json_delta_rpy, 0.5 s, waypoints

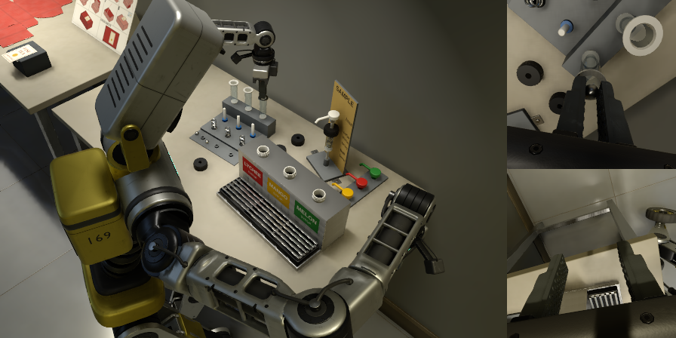R 449 -340 244, 0 0 -100, -96 -29 0, 50. L 509 411 164, 0 0 -100, 55 83 0, 13. Base. Camera -2 -694 1062, 28 64 -72, 92 -40 0

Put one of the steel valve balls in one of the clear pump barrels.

{"right": {"position": {"x": 0.1, "y": 0.0, "z": -0.1}}, "left": {"position": {"x": 0.9, "y": -0.6, "z": -5.2}, "grip": 0.25}, "base": {"forward": -0.1, "left": 0.0, "turn_left": 0.0}}
